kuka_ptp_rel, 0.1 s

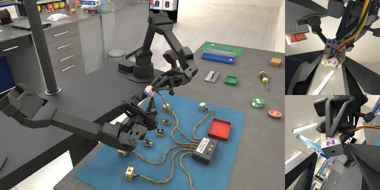R joints 38 54 61 110 84 112, 414 48 169, -39 88 27, 51 45 -73, 50. L joints 25 28 90 89 81 -143, 415 82 185, -30 -95 -9, 85 -31 43, 28. Camera 824 -478 575, -54 66 -52, 78 63 0

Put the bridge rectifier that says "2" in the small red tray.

R: PTP_REL {A1 -1.01, A2 -1.56, A3 2.74, A4 -0.43, A5 1.23, A6 -1.14}
L: PTP_REL {A1 -1.07, A2 -0.13, A3 -1.04, A4 -2.60, A5 0.50, A6 4.76}
L: GRIP(18.2)
